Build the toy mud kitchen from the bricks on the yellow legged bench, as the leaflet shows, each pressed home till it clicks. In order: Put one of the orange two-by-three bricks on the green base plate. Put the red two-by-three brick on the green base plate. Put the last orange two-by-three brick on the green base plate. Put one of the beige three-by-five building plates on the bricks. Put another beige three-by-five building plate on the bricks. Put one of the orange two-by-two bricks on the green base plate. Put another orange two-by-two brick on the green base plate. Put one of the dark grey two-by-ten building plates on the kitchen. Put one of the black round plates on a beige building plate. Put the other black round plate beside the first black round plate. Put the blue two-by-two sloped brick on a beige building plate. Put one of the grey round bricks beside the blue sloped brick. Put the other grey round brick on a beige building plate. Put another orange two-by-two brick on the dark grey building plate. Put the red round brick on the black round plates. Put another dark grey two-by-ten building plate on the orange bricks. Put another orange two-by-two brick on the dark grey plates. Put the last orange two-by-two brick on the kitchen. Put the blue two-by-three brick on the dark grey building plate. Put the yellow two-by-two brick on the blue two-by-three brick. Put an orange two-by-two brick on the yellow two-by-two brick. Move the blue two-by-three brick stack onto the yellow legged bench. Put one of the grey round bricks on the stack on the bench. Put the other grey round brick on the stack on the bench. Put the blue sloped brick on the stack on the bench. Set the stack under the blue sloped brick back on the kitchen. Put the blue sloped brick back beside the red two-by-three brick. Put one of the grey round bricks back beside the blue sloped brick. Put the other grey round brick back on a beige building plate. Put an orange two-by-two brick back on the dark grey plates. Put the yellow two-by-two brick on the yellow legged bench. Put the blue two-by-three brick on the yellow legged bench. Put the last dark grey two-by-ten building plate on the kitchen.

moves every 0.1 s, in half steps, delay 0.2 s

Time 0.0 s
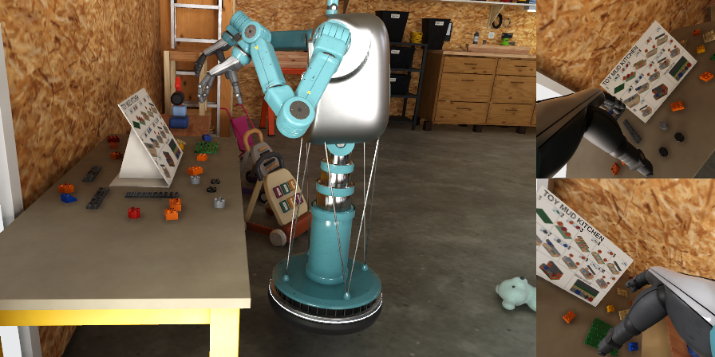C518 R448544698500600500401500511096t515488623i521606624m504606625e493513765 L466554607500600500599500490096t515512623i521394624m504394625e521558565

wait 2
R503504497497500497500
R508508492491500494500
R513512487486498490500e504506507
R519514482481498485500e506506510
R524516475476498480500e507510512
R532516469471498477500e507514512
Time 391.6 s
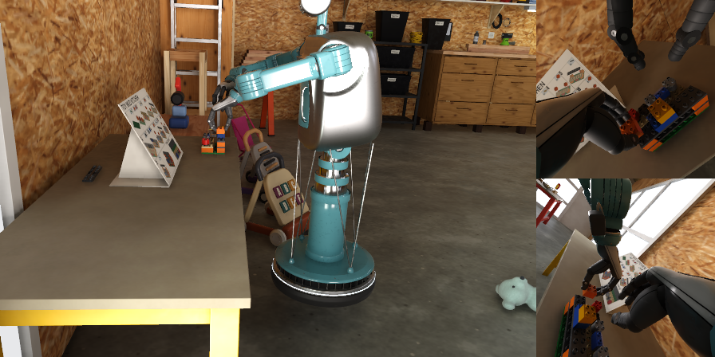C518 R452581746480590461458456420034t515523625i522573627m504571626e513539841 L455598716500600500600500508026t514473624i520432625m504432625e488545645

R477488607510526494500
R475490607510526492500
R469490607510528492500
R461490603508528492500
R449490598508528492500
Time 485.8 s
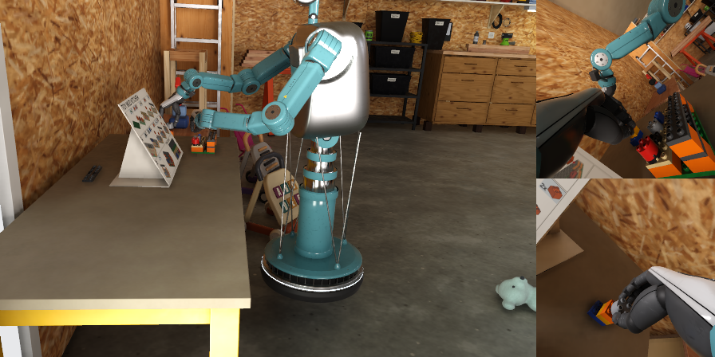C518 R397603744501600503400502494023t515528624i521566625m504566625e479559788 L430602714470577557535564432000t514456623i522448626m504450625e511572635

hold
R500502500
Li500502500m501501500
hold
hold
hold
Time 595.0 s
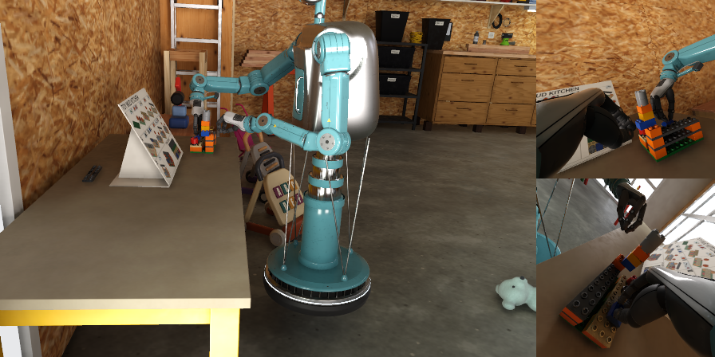C518 R429609739500600500504500400010t516535624i521560625m504559625e490560789 L460597698453564561581558502000t511459622i521452625m504449626e558587623

Rt498498501
hold
Rt497497501
Ri501499500
R504536500
R504538500t496497501
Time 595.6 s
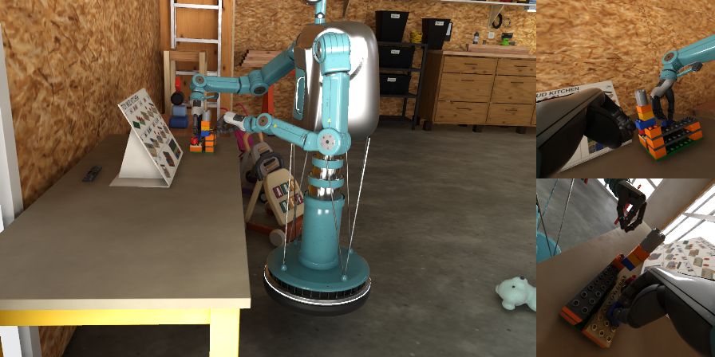C518 R429610739499600501504501400010t517534624i521560625m504559625e490560788 L460597698453564561581558502000t511459622i521452625m504449626e558587624

hold
hold
Rt495497502
Ri499500500
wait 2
R504520500t495494501i500502500m500502500 L490498502504502494500t501498500i501500500
R504502500498498498500t495493501 L482496505508502488500t501505501i501492502m500495500
R500482500t496493501 L478492505509502486500t501518502i501481503m500485501
R500462500t497493501i500502500m500502500 L480488507511504484500t501526501i502473501m500476500
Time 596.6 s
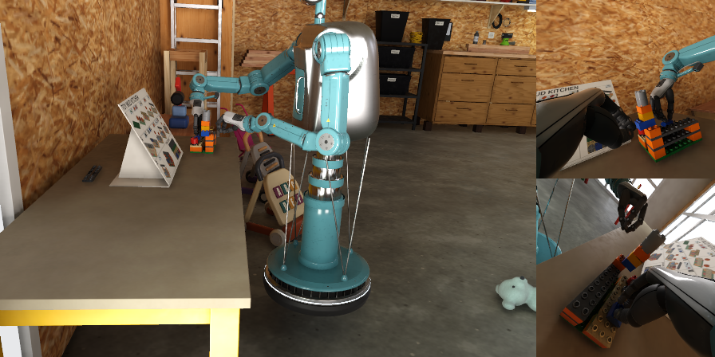C518 R430609739500600501505501400011t514534625i521560625m504560625e490560789 L459597698455564562583556502000t511459622i521452625m504449626e557587623

R502432498t501493499i500507500m500507500 L480486507513504483500t501522500i500475500m500481499e449490476
R502414496t503491499i500512500m500512500 L478490507515504483500i499484498m500486499e451490480
R502404494t503488499i500515500m500515500 L478492507515504481500t501504500i499492499e455490486
R504400490500502500500t502491500 L478490507513504481500i499497499e457490488
R509400482t501495500 L478490507513504483500t501500501i500499499e460490490
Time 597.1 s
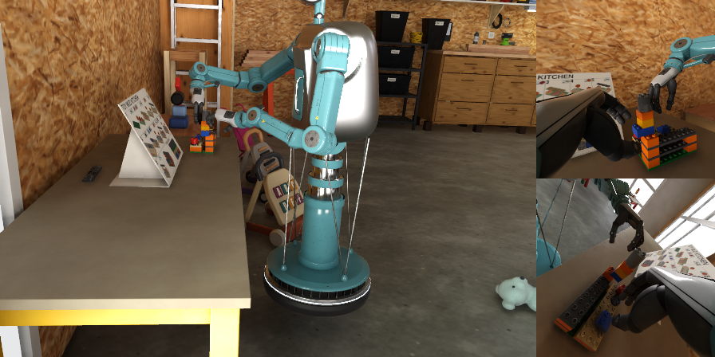C518 R430594739500600500505500400033t514522625i521570625m504570625e489557791 L454594700466562571590543505047t513485623i521423626m504424625e546585618

R515408471 L478490507513504483500e462490491
R524430449 L478488507513504483500t501499500
R533456429 L478488507513504483500t501499500
R539482418 L478490505513504481500t501499500
R537500423500502498500 L478492507513504481500
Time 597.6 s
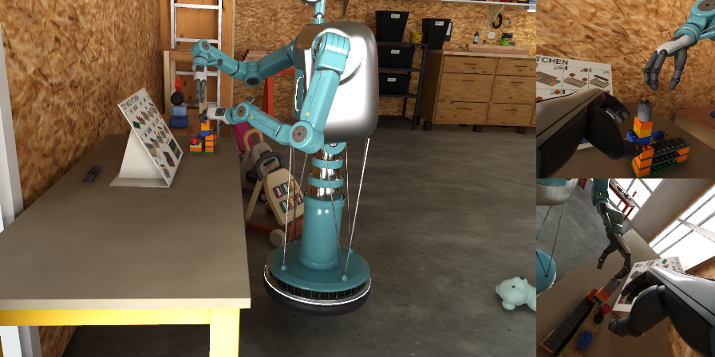C518 R434571730499600500504500400048t515516625i521578625m504578625e484550791 L449590702479557579596527506049t514485624i521422625m504422625e535583616

R524514449 L478492507513504483500
R511522480 L478490507513504483500
R504520496 L478490507513504483500
R500514498 L480492507513504483500
L484494505511502486500
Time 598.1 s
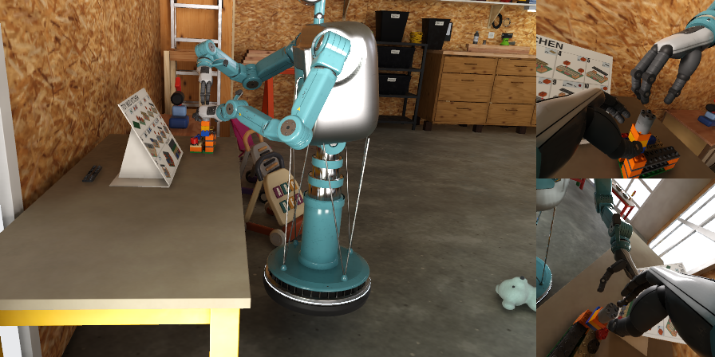C518 R441573717500600501503501400048t515516625i521578625m504578625e483553785 L443587705490549587599511505048t515485624i521422625m504422625e525579614

R500506500 L490494502508502492500
L494496502504502496500
L496498502502500496500
hold
R500500500 L498500500
